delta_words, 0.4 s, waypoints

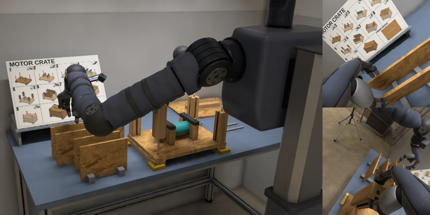R 12 488 1305, 2 100 -2, -88 0 -47, 26, tips 15 26 123, 23 67 125, 7 68 124, -10 43 56, -22 42 51. L -314 538 1308, 1 100 -1, 48 -1 -88, 58, tips 15 -10 125, 24 -83 126, 6 -83 125, -10 -40 66, -21 -39 60. Base. Camera 737, 2 35 94, 100 -4 0

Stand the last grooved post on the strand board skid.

R right 1 down 64 away 1 tipaway 0 close 15t502517495i499491498m500492497r500500500l501499500 L right 0 open 1t500500500i500500500m500500500r500500500l500500500 B500500500
